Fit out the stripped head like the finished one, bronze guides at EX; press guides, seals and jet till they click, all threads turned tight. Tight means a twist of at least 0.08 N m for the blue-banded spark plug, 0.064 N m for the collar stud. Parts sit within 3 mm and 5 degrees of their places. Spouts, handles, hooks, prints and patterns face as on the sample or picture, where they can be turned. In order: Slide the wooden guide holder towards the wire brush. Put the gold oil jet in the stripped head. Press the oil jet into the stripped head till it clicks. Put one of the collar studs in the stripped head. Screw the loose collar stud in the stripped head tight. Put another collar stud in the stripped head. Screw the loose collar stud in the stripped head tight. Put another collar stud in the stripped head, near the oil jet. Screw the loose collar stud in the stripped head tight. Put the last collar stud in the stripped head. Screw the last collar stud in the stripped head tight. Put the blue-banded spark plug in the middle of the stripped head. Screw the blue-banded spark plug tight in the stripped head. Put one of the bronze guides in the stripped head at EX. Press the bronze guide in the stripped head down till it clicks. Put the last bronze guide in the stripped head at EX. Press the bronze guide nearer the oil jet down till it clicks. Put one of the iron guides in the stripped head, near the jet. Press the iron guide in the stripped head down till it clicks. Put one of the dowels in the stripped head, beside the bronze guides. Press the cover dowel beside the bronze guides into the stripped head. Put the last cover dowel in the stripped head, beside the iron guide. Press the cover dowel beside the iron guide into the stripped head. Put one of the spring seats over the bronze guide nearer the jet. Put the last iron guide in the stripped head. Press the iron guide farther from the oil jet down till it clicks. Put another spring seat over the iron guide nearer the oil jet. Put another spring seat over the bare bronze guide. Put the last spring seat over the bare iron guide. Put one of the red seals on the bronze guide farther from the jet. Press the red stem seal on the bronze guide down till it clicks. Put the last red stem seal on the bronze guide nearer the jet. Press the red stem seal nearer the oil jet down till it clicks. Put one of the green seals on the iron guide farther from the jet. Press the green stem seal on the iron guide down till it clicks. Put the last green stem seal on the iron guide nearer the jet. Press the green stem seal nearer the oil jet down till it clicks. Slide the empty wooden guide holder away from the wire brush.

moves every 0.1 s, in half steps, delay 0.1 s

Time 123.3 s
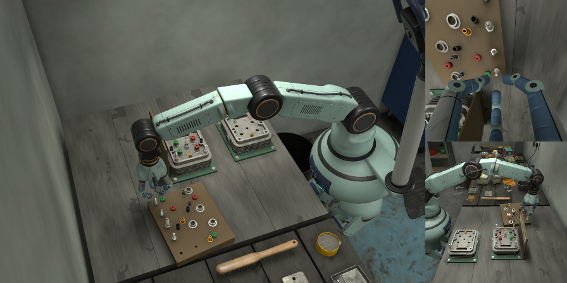C546 R455795477500600500402500520027t500479646i519510647m482511646e536721503

R499518497499484502500
R499536497499470502500
R499528497500478500500
hold
hold
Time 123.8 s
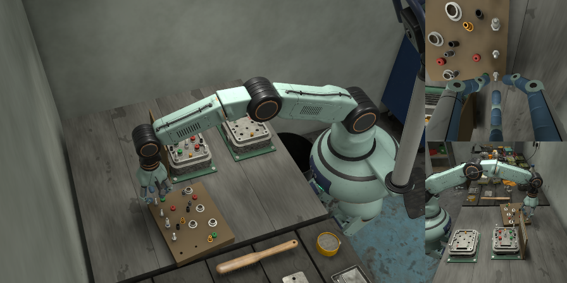C546 R454800476500600500400500506027t500479646i519510647m482511646e536722502

hold
R501524503
R501548503
R499552502
R500540500
R500520500
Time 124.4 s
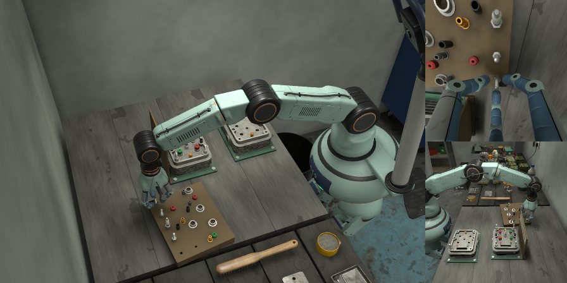C546 R454808477500600500400500506027t500479646i519510647m482511646e535725502

hold
R500500500
Rt500504500i495498500m504498500
hold
Rt500504500i495498500m504497500
Rt500504500i495497500m504497500
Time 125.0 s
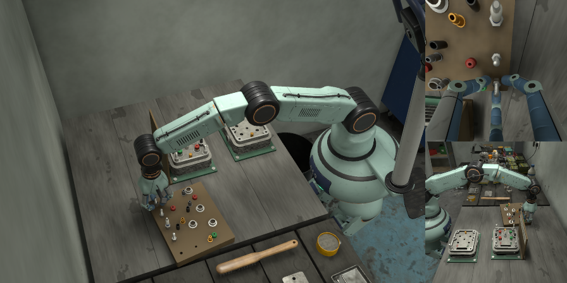C546 R454810477500600500400500506021t500482646i516509647m484510646e534726502

Rt500504500i496497500m504497500
Rt500504500i495497500m504498500
Rt500504500i495497499m504498500
Rt500502499i497498498m503499499
Rt500506497i491494495m509495495
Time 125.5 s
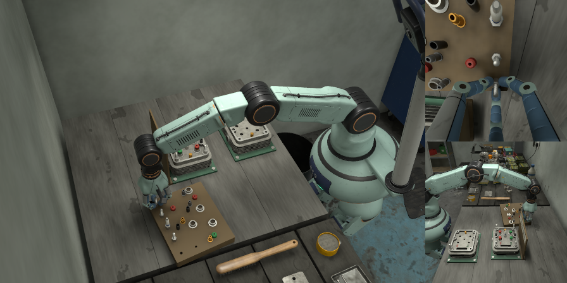C546 R454810477500600500400500506011t500486647i511507648m488507647e534726502

Rt500511494i485491490m514492491
Rt500513493i483490489m516491489
Rm515491490
Rt500512494i484491490
Rt500508496i489494493m510494494
